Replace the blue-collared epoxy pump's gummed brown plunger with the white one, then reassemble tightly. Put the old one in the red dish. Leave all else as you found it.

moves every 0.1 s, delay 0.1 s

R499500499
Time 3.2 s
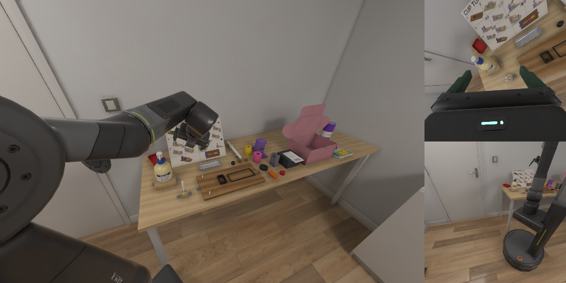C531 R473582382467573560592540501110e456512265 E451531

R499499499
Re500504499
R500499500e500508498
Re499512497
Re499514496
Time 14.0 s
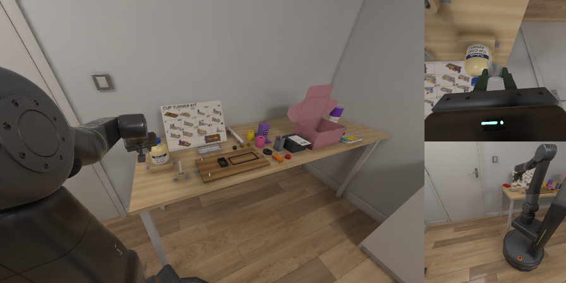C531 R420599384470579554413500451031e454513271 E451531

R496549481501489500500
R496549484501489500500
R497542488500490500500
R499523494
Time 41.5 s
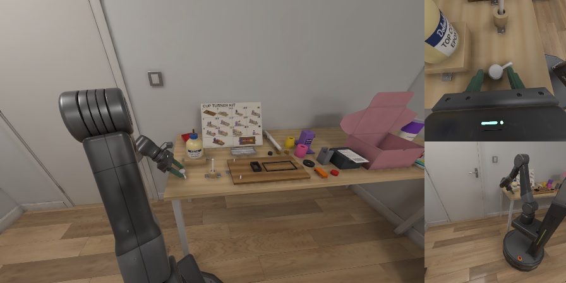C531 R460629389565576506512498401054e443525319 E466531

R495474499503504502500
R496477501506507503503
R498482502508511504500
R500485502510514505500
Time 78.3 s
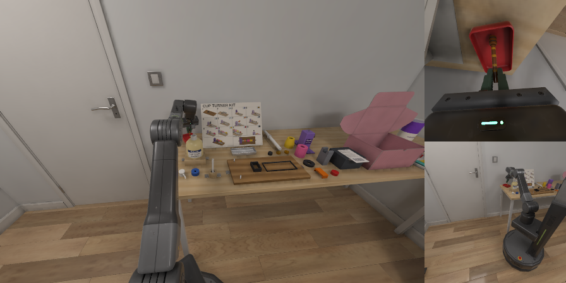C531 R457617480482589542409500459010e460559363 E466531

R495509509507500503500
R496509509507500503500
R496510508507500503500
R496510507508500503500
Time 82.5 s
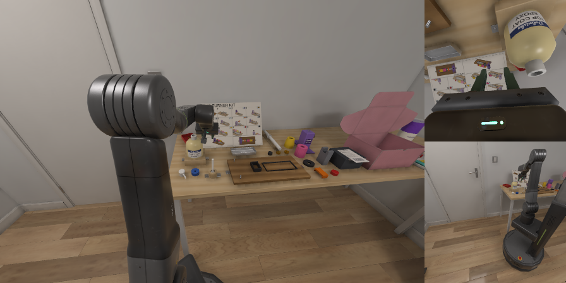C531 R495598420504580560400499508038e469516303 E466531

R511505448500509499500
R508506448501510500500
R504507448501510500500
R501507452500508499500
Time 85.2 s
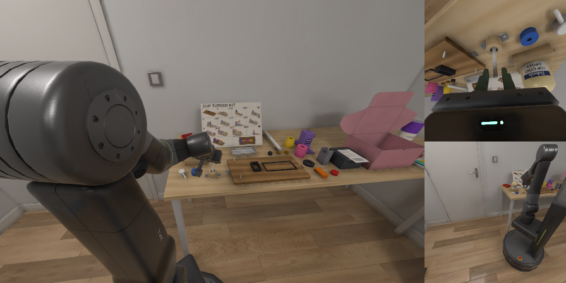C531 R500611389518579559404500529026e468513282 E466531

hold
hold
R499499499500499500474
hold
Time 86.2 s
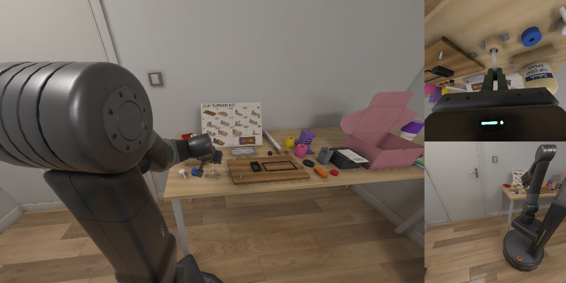C531 R501612389517579559404500528008e468513283 E466531

R498469501
R497464503500498500500
R493459508500496500500
R488456514500495500500
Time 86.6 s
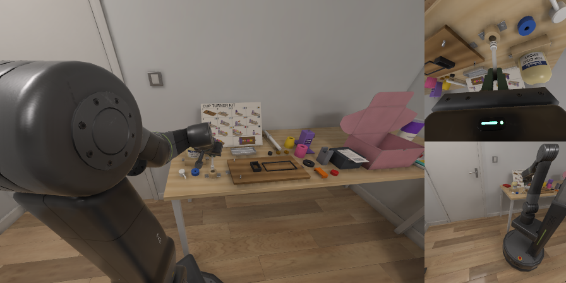C531 R500598390516579559403500526008e467512275 E466531

R484457520499494500500
R482460524500494500500
R479465528500494500500
R476468530500494500500
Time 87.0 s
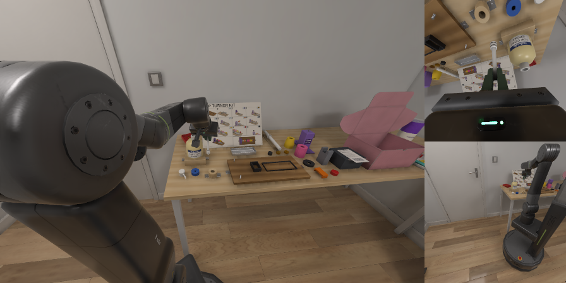C531 R493579400511579560402500518008e467512278 E466531

R473474534501494500500
R472481536501494500500
R473490535500494500500
R476497531501495500500
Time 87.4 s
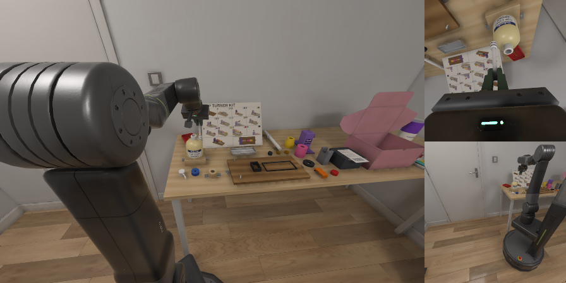C531 R481569415506579561400501509008e466513290 E466531

R483501522501497501500
R490502513
R494502506501499500500
R497502503
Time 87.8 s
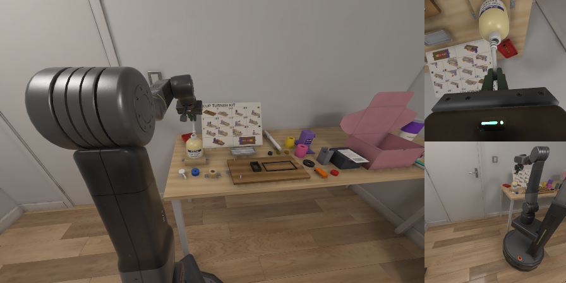C531 R474570424503579561400500505008e465515296 E466531

hold
hold
R499499499
hold
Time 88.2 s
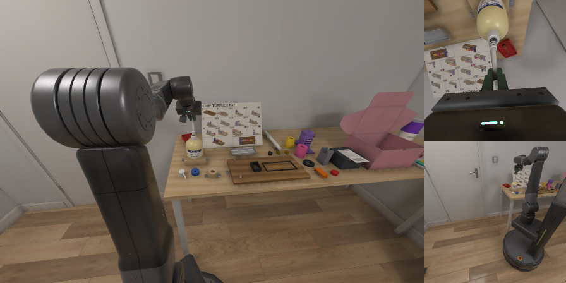C531 R474570424503579562400500504008e465515296 E466531

hold
R500499499
hold
R500498498
hold
R500499499
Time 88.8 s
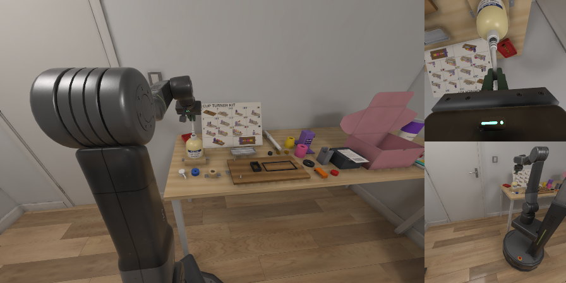C531 R474570424503579562400500504008e465515296 E466531

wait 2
R500503499
R500507499
R499509499
R499510499
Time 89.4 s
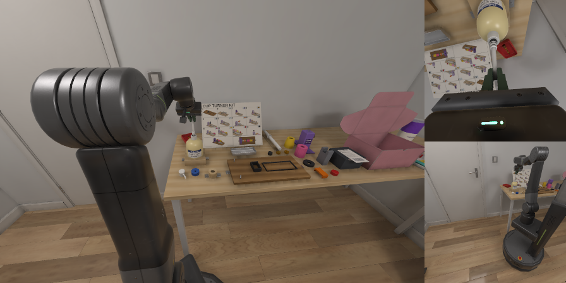C531 R474572424503579562400500504008e465515297 E466531

R500516499
R500523499
R500527499
R499526499
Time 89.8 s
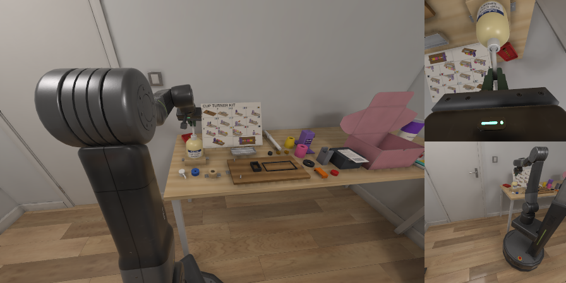C531 R474581424503579562400500504008e465515298 E466531

R500520499
R500513499
R500507498
hold
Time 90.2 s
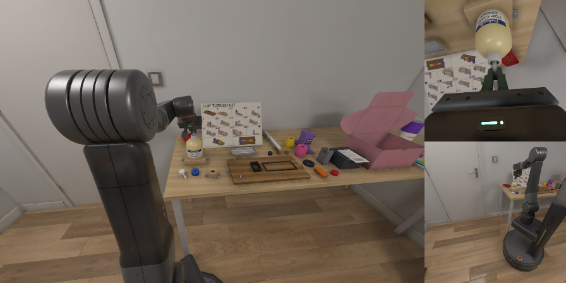C531 R474589424503578562400500504008e465515300 E466531

R499501499499500500500
hold
hold
R500499499500500500500
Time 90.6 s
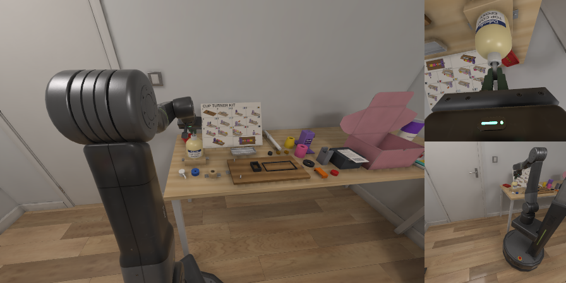C531 R474589424503579562400500504008e465515300 E466531

hold
hold
hold
R499499499500500500526
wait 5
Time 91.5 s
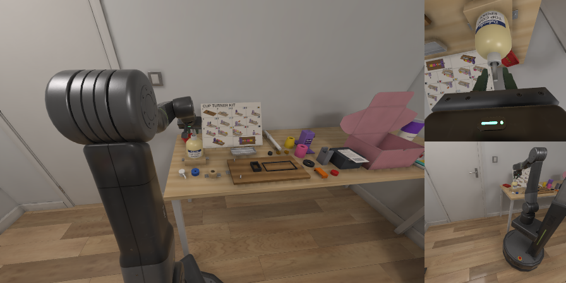C531 R474589424503579562400500504034e465515300 E466531

hold
hold
hold
hold
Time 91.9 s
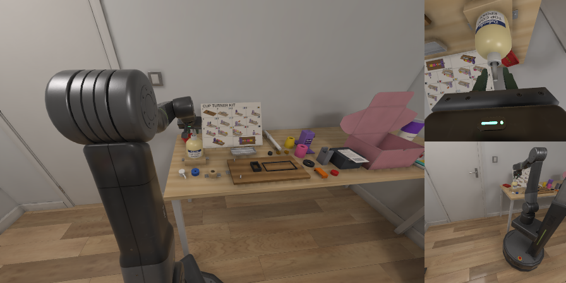C531 R474589424503579562400500504034e465515300 E466531

hold
hold
R500491494
R500482488499500500503
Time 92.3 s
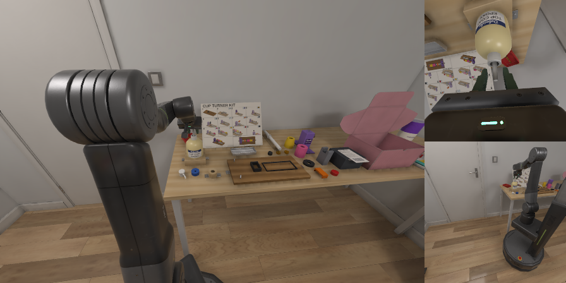C531 R474588424503579562400500504034e465515299 E466531

R500478483498498499500
R500481481497496497508
R501490478495493495500
R502500477493489493505
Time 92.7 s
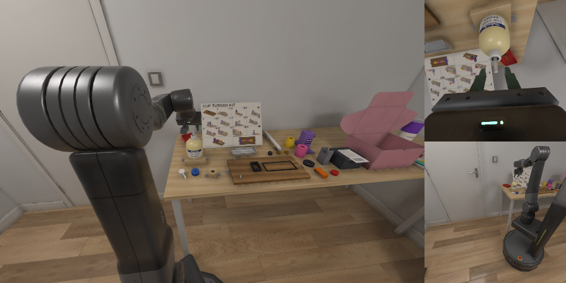C531 R474580416503581559400503500042e466514291 E466531

R502508477491487492500
R502513478490487492504
R502516480491487493500
R502518482491486493505
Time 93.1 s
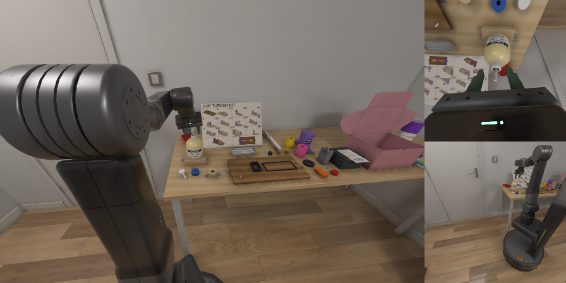C531 R475583408502587550402512482051e466513289 E466531

R502519484490486494500
R501520486490486494505
R501521487491486495500
R501522488491486495503
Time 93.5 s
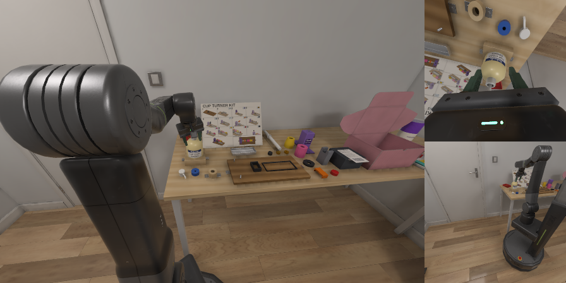C531 R476593400501593536412518457061e466514291 E466531

R502522489491485495500
R501522490491485496500
R501522490491485497500
R500523491491485497500
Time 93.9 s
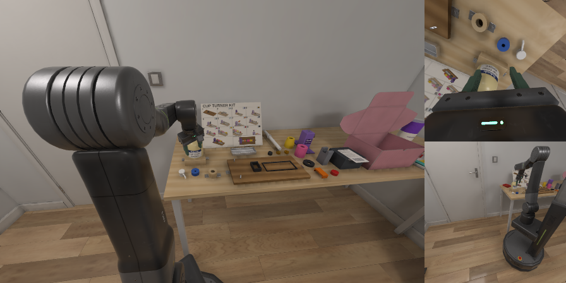C531 R476603396501597523425516436064e466515297 E466531

R500523492491485498500
R500523494491485498500
R500522495491485499500
R500521495492486499500
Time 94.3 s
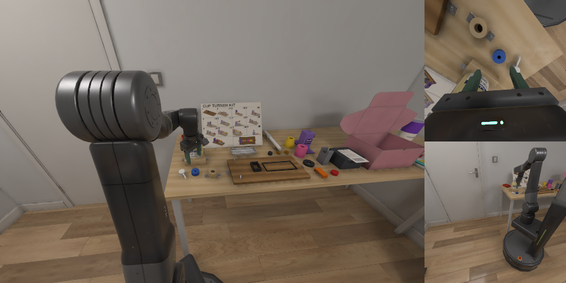C531 R477613393500600509443508418064e465517305 E466531

R500519496494489500500
R500516497496492500500
R500511498497496500500
R500505499
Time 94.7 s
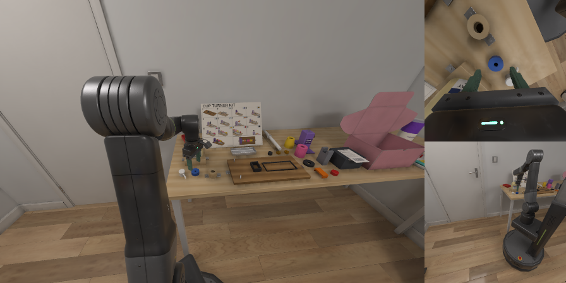C531 R477621391500600500456500410064e465519311 E466531

hold
R499500499
hold
R500499499
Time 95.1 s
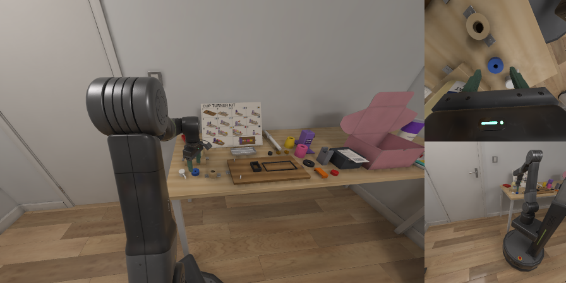C531 R477623391500600500456500410064e465519312 E466531

R500501499500500500495
R500511499
R500522499500500500491
R500525499
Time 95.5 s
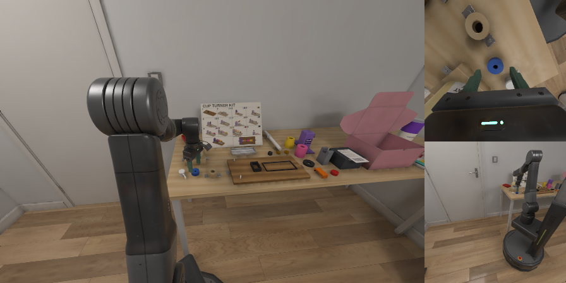C531 R477625391500600500456499410064e465519313 E466531

R499522499
R499512499
R500503499
hold
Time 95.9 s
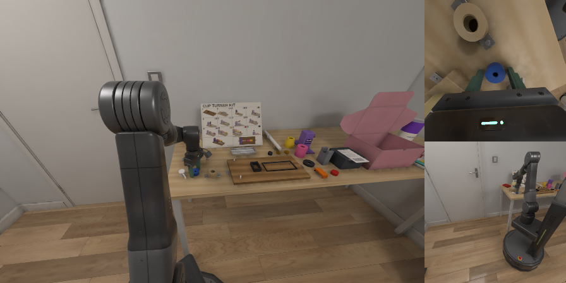C531 R477634391500600499456499410055e465521317 E466531

R500499499501500500460
R500499499500500500460
R500499499500500500460
hold
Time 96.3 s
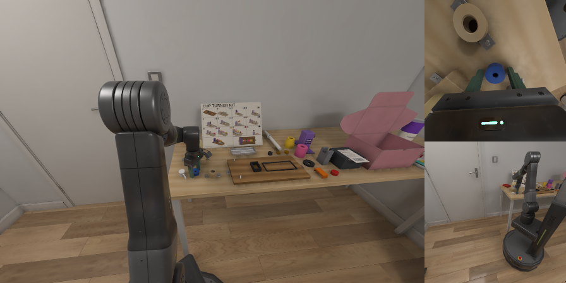C531 R477634391500600500456499410049e465521317 E466531

R499499499500500500460
R499499499500500500490
R500500499500500500490
R500500499500500500490
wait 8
R499500500
hold
hold
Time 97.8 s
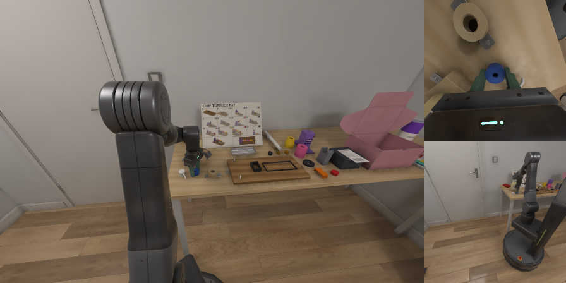C531 R477634392500600500456500410042e465521317 E466531

R500500499
R500498499500499500500
R500486499500497500500
R500473499501494500500
R500468499501489500500
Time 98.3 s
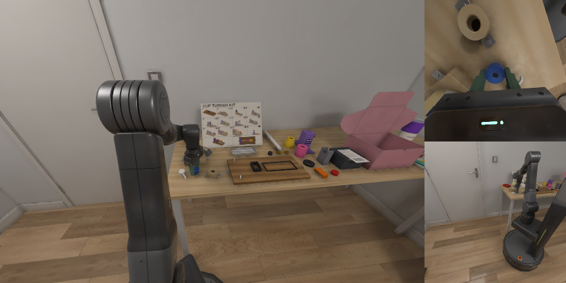C531 R477628391500600500460500408042e465520314 E466531

R500469500500484500500
R500470501499481499500
R499471501500481499500
R499471502500481500500
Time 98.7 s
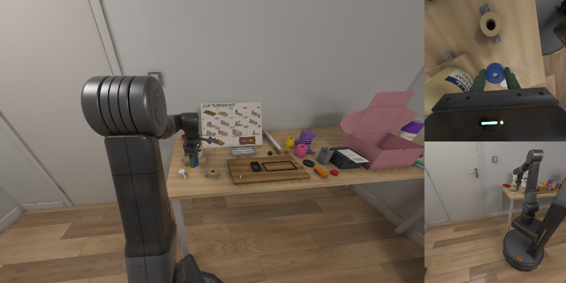C531 R477615392500600500486500401042e465518308 E466531

R499471502500481500500
R500472503500481500500
R499472503500481500500
R499472504500481500500
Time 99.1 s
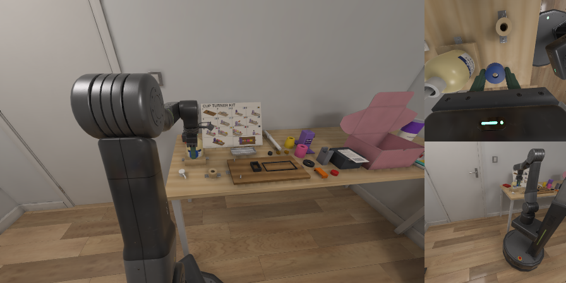C531 R476602394500600500516500401042e465517306 E466531

R499472505500481500500
R499472507500481500500
R499473509500481500500
R499475512500481500500
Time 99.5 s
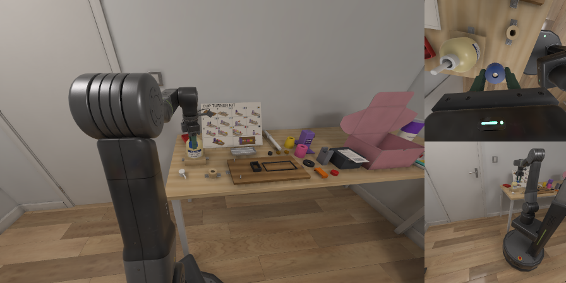C531 R476590397500600500544500410042e465517306 E466531

R498476514500481500500
R498479518500482500500
R498483521500482500500
R498489524500481500500
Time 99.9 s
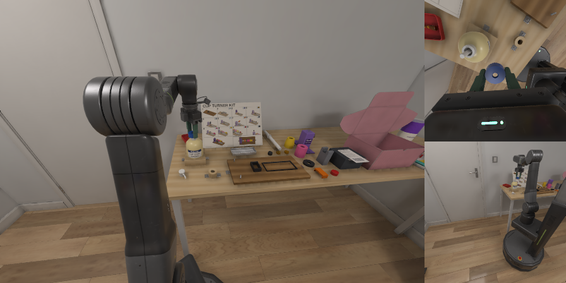C531 R475581405500600500568499426042e465519313 E466531

R497494526500481501500
R497499527500482501500
R497502525501484500500
R498503520501488500500
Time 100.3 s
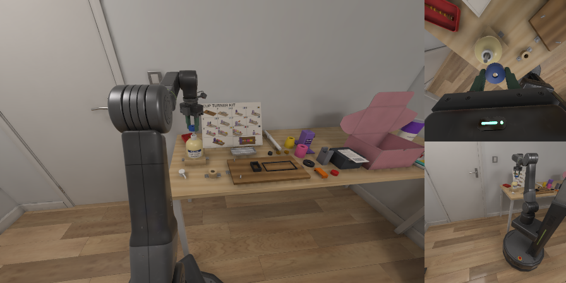C531 R474580417500600499585500447042e464525325 E466531

R498502514501493500500
R499502509
R499500504500499500500
R500500501
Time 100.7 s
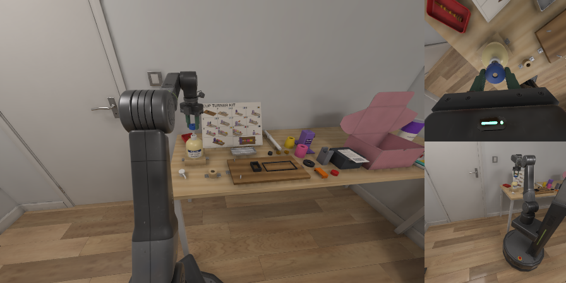C531 R474581422500600500588500453042e464528330 E466531

hold
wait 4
R499498498
hold
R500498498
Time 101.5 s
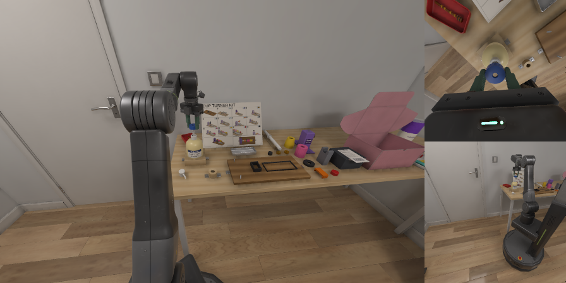C531 R474581422500600500589500453042e464528330 E466531

hold
R500499498
hold
R499504498
R500509498
R500510498
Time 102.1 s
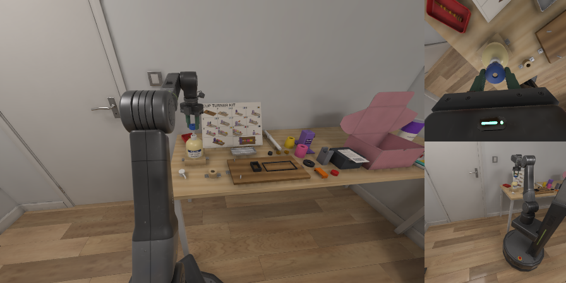C531 R474583422500600500589500453042e464528330 E466531

R500509499
R499510499
R500511499
R500513498
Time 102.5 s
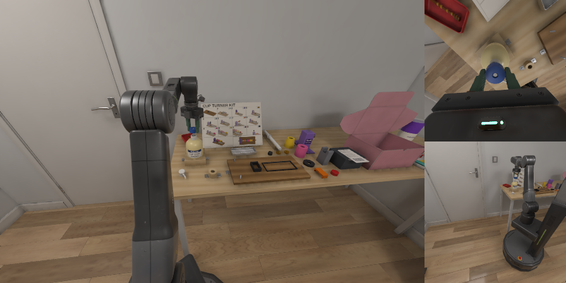C531 R474588422500600500589500453042e464528330 E466531

R500514498
R499513499
R500510499
R500505498
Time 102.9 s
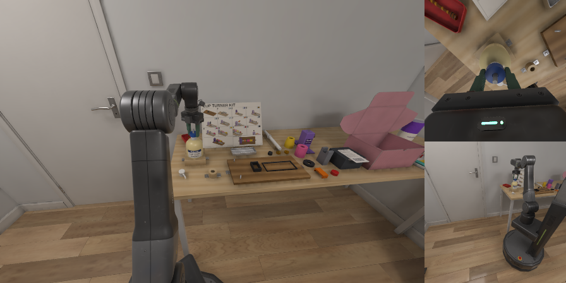C531 R474593422500600500588500453042e464528330 E466531

hold
hold
R500502498500517500500
R500502499500534500500
R500502499500544500500
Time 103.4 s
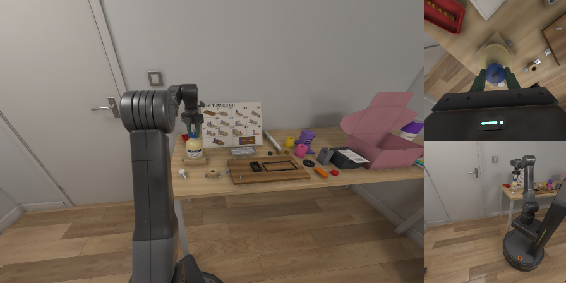C531 R474594422500600500579500439042e464528330 E466531

R500502498501550500500
R500502498500553500500
R500502498500553500500
R500502498500553500500
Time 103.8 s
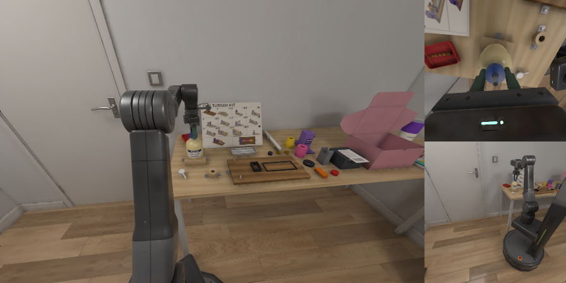C531 R474594422500600500517500401042e464528330 E466531

R500502498500553500500
R500502498500553500500
R500502498500553500500
R500502498500553500500
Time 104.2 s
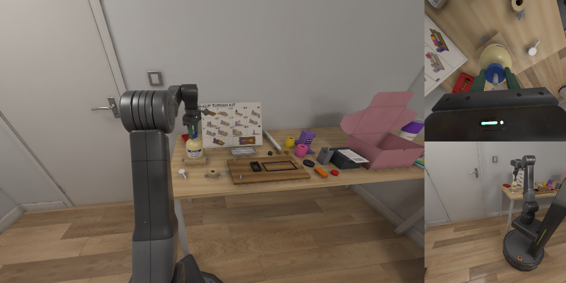C531 R474594422500600500449500414042e464528330 E466531

R500502498500552500500
R500502498500552500500
R500502498500553500500
R500502498500553500500
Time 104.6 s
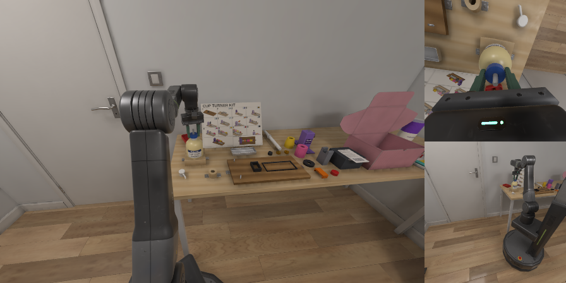C531 R474594422500600500401500485042e464528330 E466531

R500502498500553500500
R500502498500553500500
R500502498500553500500
R500502498500553500500
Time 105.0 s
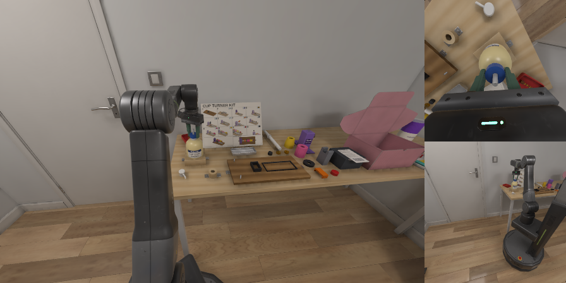C531 R474595422500600500414500552042e464528330 E466531

R500502498500553500500
R500502498500553500500
R500502498500553500500
R500502498500553500500
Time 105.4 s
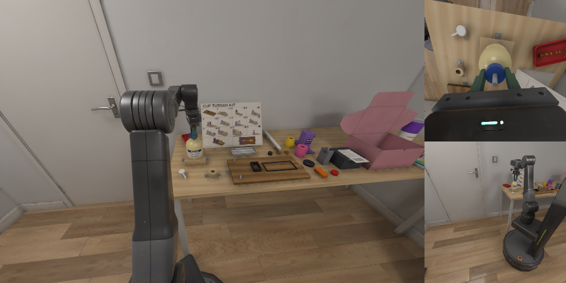C531 R474595422500600500477500597042e464528330 E466531

R500502498500553500500
R500502498500552500500
R500502498500552500500
R500502498500553500500
